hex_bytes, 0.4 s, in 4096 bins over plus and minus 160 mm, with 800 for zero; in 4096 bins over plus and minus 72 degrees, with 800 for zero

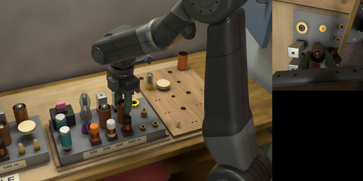R -34 657 825, 0 100 0, 59 0 -81, 39. Base. Camera 1575, 1 59 81, 100 -1 0

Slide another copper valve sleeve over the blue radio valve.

7FD80887D800800800BD7800800800
